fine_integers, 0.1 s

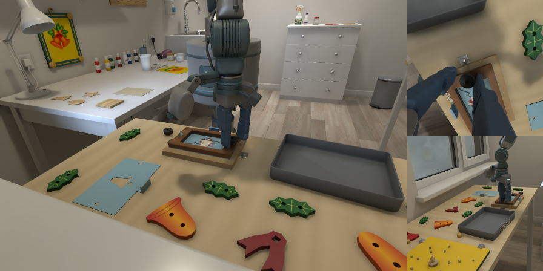R 599 125 44, 0 -1 -100, 71 -70 0, 39. Base. Camera 1124 212 340, -85 -24 -47, -26 97 -3
59944,12548,4400,28943,12069,-14,3879,0,0,0

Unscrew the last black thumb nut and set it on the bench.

59965,12531,4368,28942,12072,-27,0,2,-4,0
